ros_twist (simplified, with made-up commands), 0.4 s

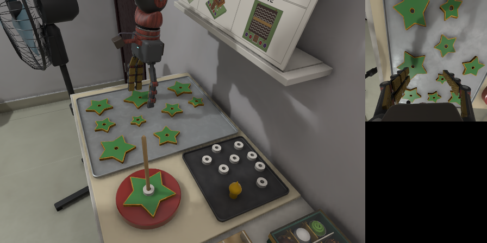R 677 208 65, -15 -3 -99, 15 -99 0, 96. Camera 518 -402 497, 34 68 -65, 91 -41 4

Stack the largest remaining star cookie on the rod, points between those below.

twist: {linear: {x: 0.008, y: 0.097, z: -0.007}, angular: {x: 0.00, y: -0.02, z: 0.10}}
gripper: {position: 0.096}
